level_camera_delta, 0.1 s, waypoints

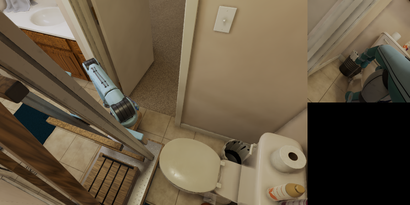R -253 1312 798, 63 76 -16, 77 -64 -2, 62, tips 15 9 124, 23 86 126, 6 86 125, -10 40 66, -22 39 59. Camera 1705, -5 84 55, 100 6 0

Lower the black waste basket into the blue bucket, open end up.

R557476471487515492496t500504500i500499500m500499500r500500499l501500500
